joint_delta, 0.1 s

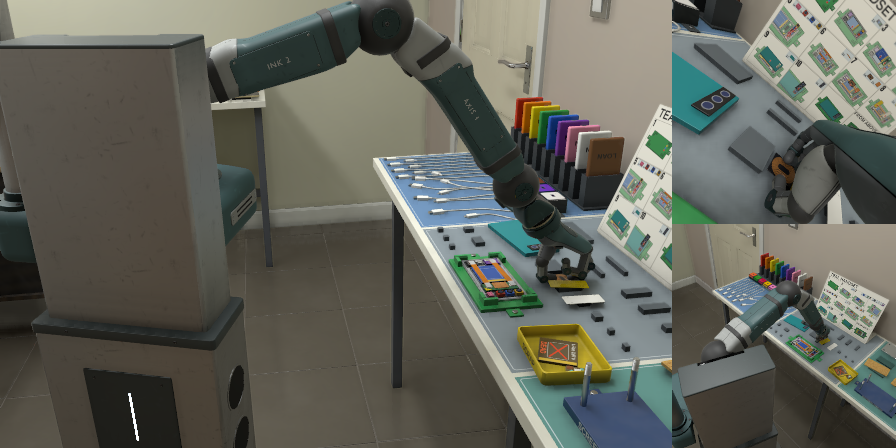R joints 70 64 82 -2 4, 303 -617 -5, 4 2 -100, 29 -96 -1, 11, tips 17 28 106, 18 64 107, 6 44 66. Torso joints 678. Base. Camera -829 -454 573, 90 21 -38, 21 -98 -3

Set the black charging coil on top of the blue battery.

R497509477514498501t500499500i501498499m500500503 B500500500
